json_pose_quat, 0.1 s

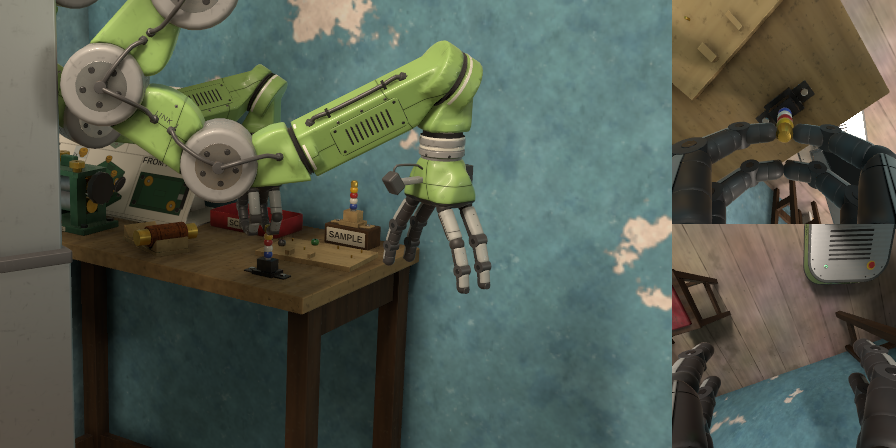R 347 -370 981, 0 0 -100, 0 100 0, 126, tips 18 -74 147, 18 74 147, -18 74 147, -18 -74 147. L 419 168 893, 0 1 -100, -33 -95 -1, 11, tips 18 14 130, 18 -13 131, -18 -7 130, -18 7 130. Base. Camera -628 -1428 1395, 59 77 -24, 80 -60 3
{"right": {"position": [0.347, -0.370, 0.981], "rotation": [0.000, 0.000, -1.000, 0.000], "gripper": 0.126, "thumb": [0.018, -0.074, 0.147], "index": [0.018, 0.074, 0.147], "middle": [-0.018, 0.074, 0.147], "ring": [-0.018, -0.074, 0.147]}, "left": {"position": [0.419, 0.168, 0.893], "rotation": [0.003, -0.986, 0.165, 0.000], "gripper": 0.011, "thumb": [0.018, 0.014, 0.130], "index": [0.018, -0.013, 0.131], "middle": [-0.018, -0.007, 0.130], "ring": [-0.018, 0.007, 0.130]}, "base": [0.000, 0.000, 0.000]}

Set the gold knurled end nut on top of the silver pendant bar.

{"left": {"position": [0.418, 0.164, 0.893], "rotation": [0.003, -0.998, 0.064, 0.001], "gripper": 0.015, "thumb": [0.018, 0.016, 0.130], "index": [0.018, -0.016, 0.131], "middle": [-0.018, -0.010, 0.130], "ring": [-0.018, 0.010, 0.130]}}
